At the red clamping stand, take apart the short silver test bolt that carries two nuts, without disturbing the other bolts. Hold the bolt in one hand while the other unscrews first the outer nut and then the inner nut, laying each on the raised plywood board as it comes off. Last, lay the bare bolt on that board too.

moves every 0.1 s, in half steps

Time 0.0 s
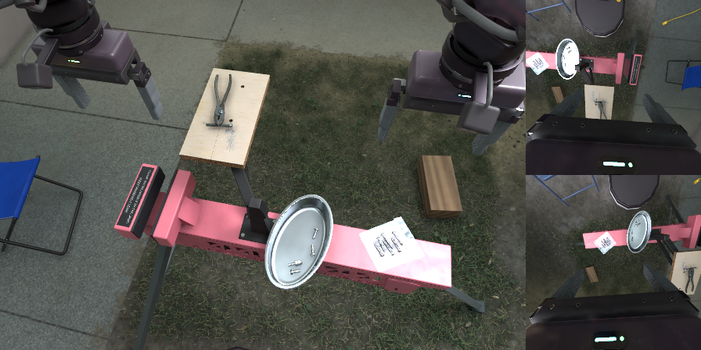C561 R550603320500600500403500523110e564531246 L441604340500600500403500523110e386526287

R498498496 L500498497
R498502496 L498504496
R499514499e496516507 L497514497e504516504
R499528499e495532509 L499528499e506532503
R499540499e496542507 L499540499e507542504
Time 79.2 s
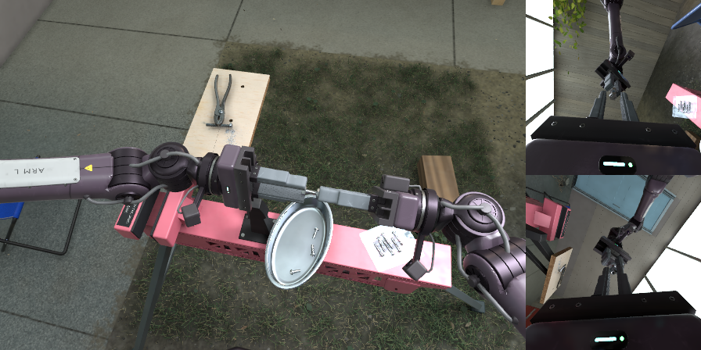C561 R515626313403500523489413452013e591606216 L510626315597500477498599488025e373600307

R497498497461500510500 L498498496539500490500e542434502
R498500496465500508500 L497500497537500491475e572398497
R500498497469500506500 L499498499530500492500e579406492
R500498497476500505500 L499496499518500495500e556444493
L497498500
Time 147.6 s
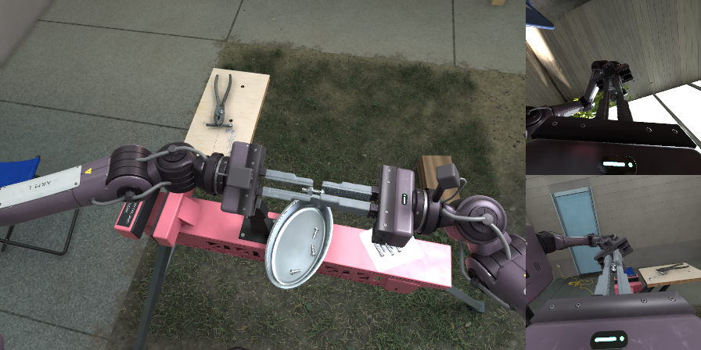C561 R516626313403500523523495597012e583583231 L512626314597500477522468592012e371627306

R494498497614500473500 L500500497386500527500e507526498
R494498497614500473500e489490523 L500500497386500527500
R494498497614498473500e495496514 L500500497388500526500
R494498497614500473500e497500509 L500498497388500526500
R494498497614500473500e497500509 L497498497388500528500
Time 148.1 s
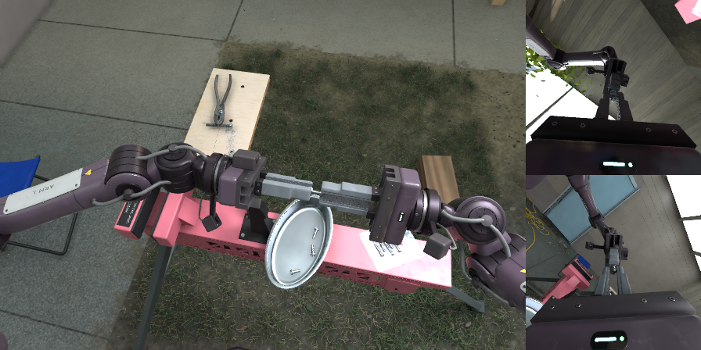C561 R515626313403500523510408539012e581580234 L512626314597500476517571569012e371634304

R494498497614500473500e497500509 L497498497386500527500
R497498497605500473500 L499498499395500524513
R497500497565500484500 L499498499437500514500
R496498499522500494500 L499498499479500505500
L499498499
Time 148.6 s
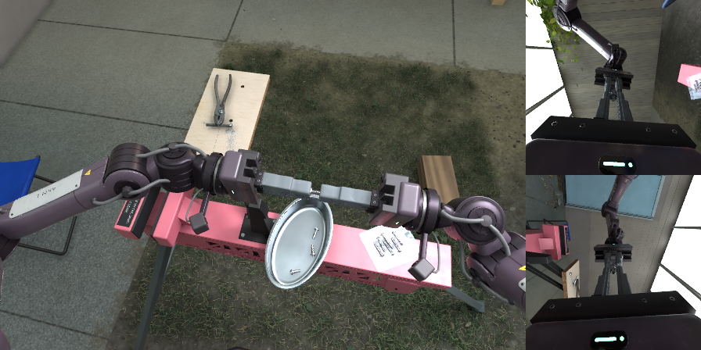C561 R515626313403500523495403478012e580579236 L512626314597500476503599515015e373639303

hold
hold
R497498497493500502500 L497500497508500497500
R497500497454500511500 L496500499546500489500
R498498496411500521500 L496498499589500479500e494478506
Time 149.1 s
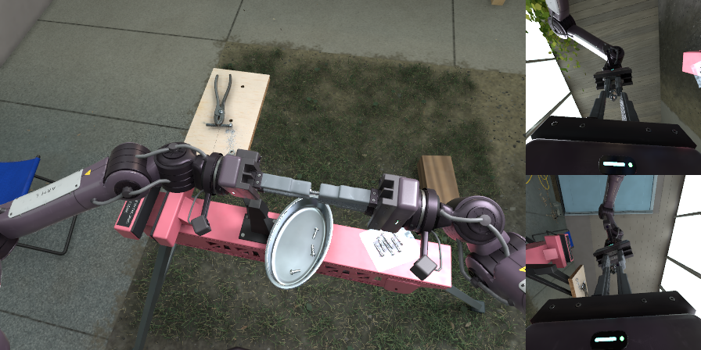C561 R515626313403500523501400503012e581579235 L512626314597500476509592539025e373638303

R498498496393500525500 L497496497607500475500
R499498499390500526500 L497498497610500472500e494474506
R499498499390500526500 L496500499611500473500
R497498497389500527500 L497500500611498473500
R497498497390500526500 L497498497611500473500e496476504
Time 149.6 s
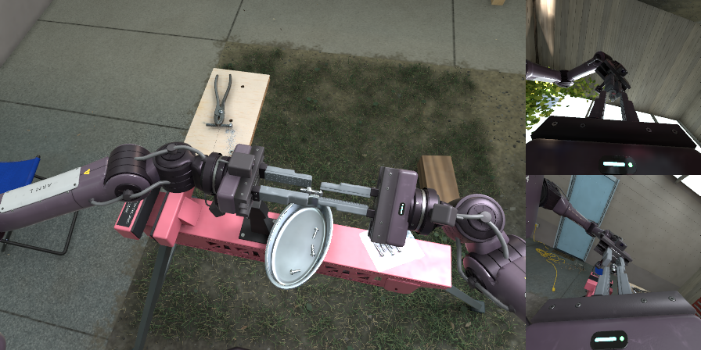C561 R515626313403500523520456587012e585586228 L512626314597500477523508597025e371631305

R498498496390500526500 L498498496611500473500
R498498496390502526500e509520484 L497498497611500473500
R497498497389500524500 L497500497610500474500
R497498497390500526500 L496498499608500473500e499474504
R499500499390502526500 L499498499610500472500
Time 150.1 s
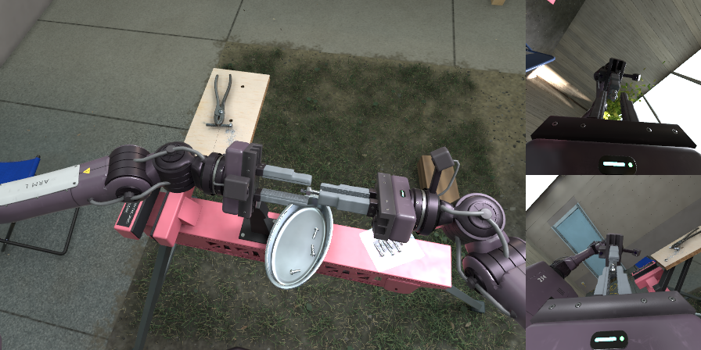C561 R515626313403500523519559579012e589593222 L511626314597500476512415552025e370624306

R499498499390500526500 L499498499611498473500
R497498497390500526500 L497500497611498473500e502472504
R498498496390500526500 L497498497611500473500
R498498496390500526500 L497498497610500474500
R497498497390500526500 L499500499610500474500
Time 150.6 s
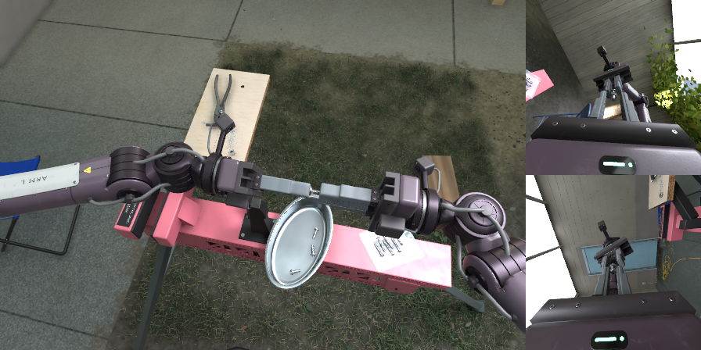C561 R515626313403500523497599486012e591600218 L512626314597500477488413451025e370617306

R497498497389500524500 L499498499611500473500e506476506
R497498497389500524500 L497498497611500473500
R497498497390500526500 L497498497611500473500
R497498497389500527500 L497498497610500472500e509478505
R499498499389500527500 L497498500610500472500
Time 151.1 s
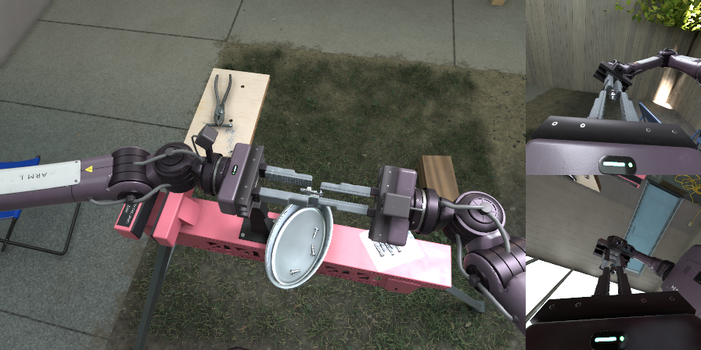C561 R515626313403500523479543412012e591604216 L512626314597500477477494403025e371611307

R499500499390500526500 L497500500610500474500
R498500496390500526500 L497502497610500474500e513476504
R498498496390500526500e497500503 L497498497611500473500
R497496497396500523500 L497496497604500475475
R496494499425500518500e497488509 L497496497575500482500
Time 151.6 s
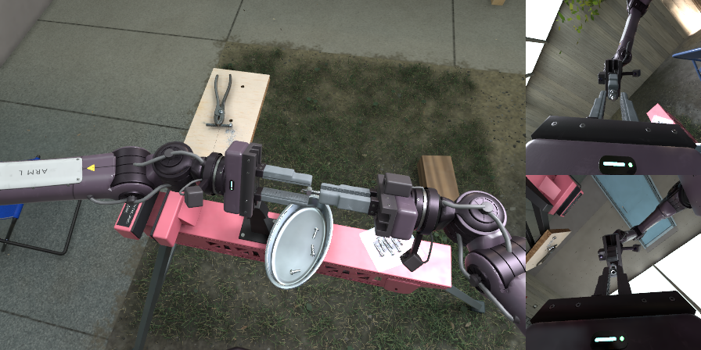C561 R515626313403501523482436425012e591605216 L512626314597500476489588454025e373604307

R497500497459500511500 L497500497542500490500
R497500497483500503500 L499500499518500495500
hold
R498498496500500500500
hold
R496498496
hold
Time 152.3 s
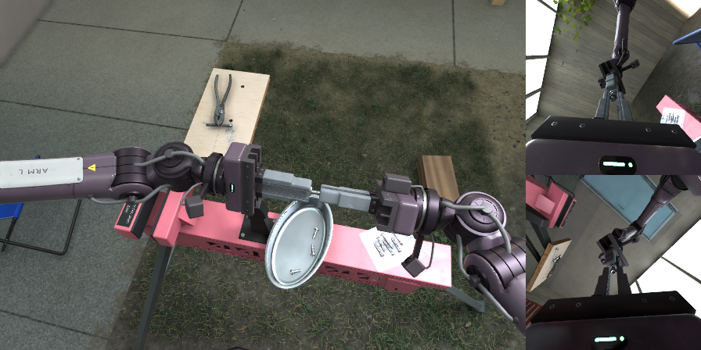C561 R515626313403500523484427434012e591605216 L512626314597500476491593465012e374602308

hold
hold
R497498497546500489500 L501498499452498510500
R497498497596500478500 L503498497404498522500e502522504
R496498496612498472500 L503498497389500527500
R493498496614500473500 L500498497386500527500
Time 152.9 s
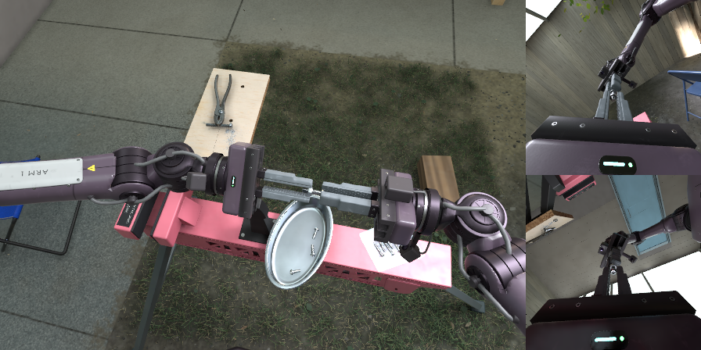C561 R516626313403500523478476405012e591603217 L512626314597500477481558421012e373606308

R493498496614500473500 L500498497386500527500
R493498496615500471500 L500498497386500527500e500528503
R494498497615500471500 L500498497386500527500
R494498497612498472500 L500498497386500527500e501524501
R494498497612500472500 L500498494385500526500
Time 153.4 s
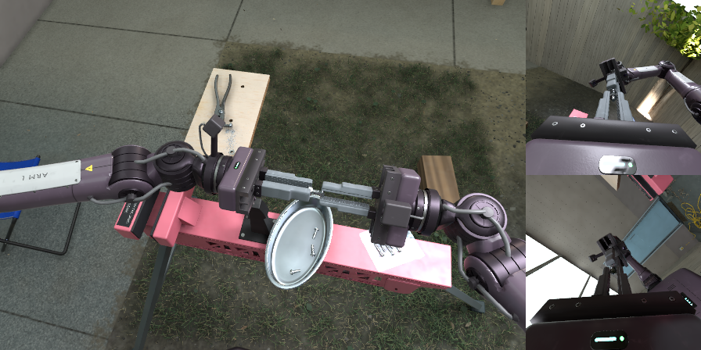C561 R516626313403500523485576437012e590596220 L512626314597500477479453414012e371613307

R493498496614500473500 L500498494386500527500
R493498496614500473500e487466531 L500498494386500527500e503524497
R494498497614500473500 L500498494388500526500
R493498499615500471500 L498498496388500526500
R493498499615500471500 L498498496386502527500e503522500
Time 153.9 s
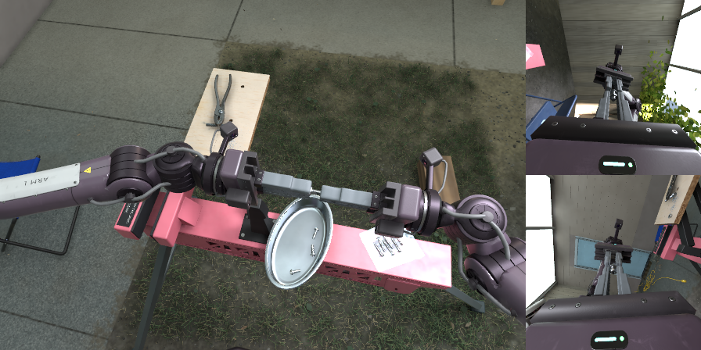C561 R516626313403500523509592538012e587589225 L512626315597500477501400502012e370621306

R494498497614500473500 L500498494385502526500
R496498496614498473500e484476534 L503498494386500527500
R494498497614498473500 L501498496386500527500
R494498497614500473500 L498498496386500527500
R494498497614500473500 L500498497386500527500e507528498
